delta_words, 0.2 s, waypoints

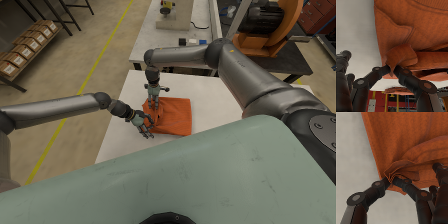R -90 662 439, -5 100 1, -11 0 -99, 1, tips 0 -11 145, 23 77 145, 0 8 147, -23 77 145. L -102 660 240, 59 81 -6, 11 -1 99, 1, tips 0 11 145, 23 -78 145, 0 -8 147, -23 -77 145. Base. Camera 739, 0 90 44, 100 0 0

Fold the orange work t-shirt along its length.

R left 15 down 13 away 2 tipright 1 close 1t500508496i500500500m500488495r500501500 L left 15 down 14 away 1 tipright 1 close 1t500484492i500500500m500526486r500499500 B500500500
